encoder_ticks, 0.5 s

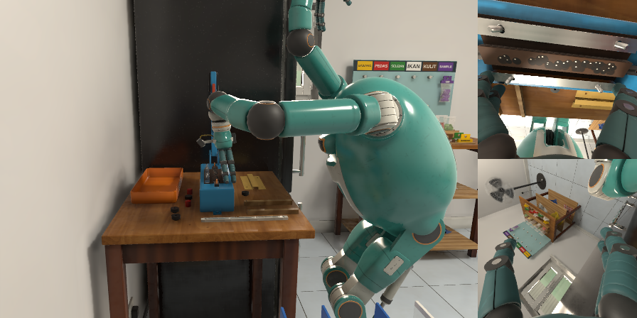R joints 160 -4 41 79 2 115 26, 119 -243 624, -49 -50 -71, 70 26 -66, 126, tips 0 -75 146, 12 74 147, -12 74 147. L joints 102 53 -65 97 -85 95 -10, 499 104 75, -10 -4 -99, 22 -98 2, 126, tips 0 91 135, 12 -93 134, -12 -87 137. Torso joints 394. Base. Camera 386 1253 381, 6 -97 -21, -100 -7 1
3865,2000,2520,2949,2075,3356,2340,126,0,-75,146,12,74,147,-12,74,147,3211,2648,1312,3150,1079,3129,1931,126,0,91,135,12,-93,134,-12,-87,137,394,0,0,2048

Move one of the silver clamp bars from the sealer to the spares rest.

3865,2000,2520,2949,2075,3356,2340,126,0,-75,146,12,74,147,-12,74,147,3214,2648,1313,3150,1081,3131,1931,126,0,83,140,12,-82,140,-12,-83,140,394,0,0,2048
